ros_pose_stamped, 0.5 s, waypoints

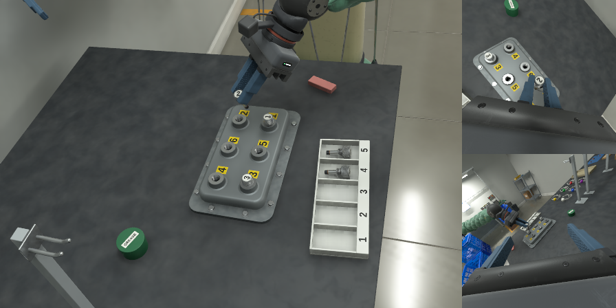R 813 -271 286, 47 84 -27, 80 -54 -27, 110. L 860 82 132, 38 -51 -77, -74 -67 8, 19. Camera 1469 387 718, -58 -34 -74, -35 92 -15
right_pose: {position: {x: 0.8135, y: -0.2710, z: 0.2856}, orientation: {x: -0.737, y: -0.301, z: -0.475, w: 0.375}}
right_gripper: {position: 0.1100}
left_pose: {position: {x: 0.8598, y: 0.0817, z: 0.1317}, orientation: {x: 0.867, y: -0.367, z: 0.291, w: 0.168}}
left_gripper: {position: 0.0186}

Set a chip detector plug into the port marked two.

right_pose: {position: {x: 0.8137, y: -0.2709, z: 0.2854}, orientation: {x: -0.737, y: -0.301, z: -0.475, w: 0.374}}
left_pose: {position: {x: 0.8436, y: 0.0659, z: 0.1068}, orientation: {x: 0.794, y: -0.408, z: 0.398, w: 0.210}}
left_gripper: {position: 0.0000}
